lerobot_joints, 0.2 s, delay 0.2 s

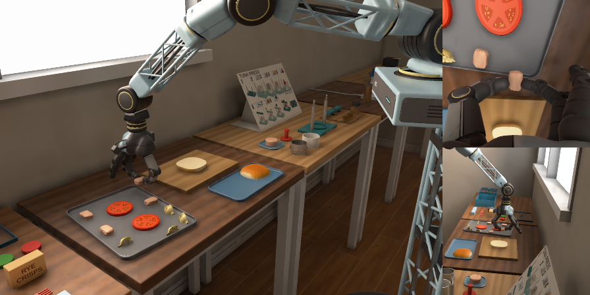R joints -22 74 -28 68 39 47 10, 880 97 47, 1 0 -100, 91 -42 1, 20, tips 0 -25 158, 30 108 169, 0 19 160, -30 115 165. Torso joints 732. Base. Camera 379 1153 606, 20 -91 -36, -98 -21 0
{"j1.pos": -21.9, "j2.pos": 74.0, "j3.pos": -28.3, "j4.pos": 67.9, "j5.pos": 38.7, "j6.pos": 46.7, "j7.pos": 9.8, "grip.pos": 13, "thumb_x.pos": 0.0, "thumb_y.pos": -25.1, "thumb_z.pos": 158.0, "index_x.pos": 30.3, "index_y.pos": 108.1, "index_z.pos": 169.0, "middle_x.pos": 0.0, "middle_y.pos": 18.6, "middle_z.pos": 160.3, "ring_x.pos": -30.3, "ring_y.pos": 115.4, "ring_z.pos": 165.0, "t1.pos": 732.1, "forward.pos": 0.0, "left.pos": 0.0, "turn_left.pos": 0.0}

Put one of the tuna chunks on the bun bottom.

{"j1.pos": -15.9, "j2.pos": 66.2, "j3.pos": -26.4, "j4.pos": 83.6, "j5.pos": 39.8, "j6.pos": 39.6, "j7.pos": -3.1, "grip.pos": 4, "thumb_x.pos": 0.0, "thumb_y.pos": -22.8, "thumb_z.pos": 156.9, "index_x.pos": 30.3, "index_y.pos": 108.1, "index_z.pos": 169.0, "middle_x.pos": 0.0, "middle_y.pos": 13.9, "middle_z.pos": 158.5, "ring_x.pos": -30.3, "ring_y.pos": 115.7, "ring_z.pos": 164.9, "t1.pos": 732.5, "forward.pos": -0.1, "left.pos": 0.0, "turn_left.pos": 0.0}
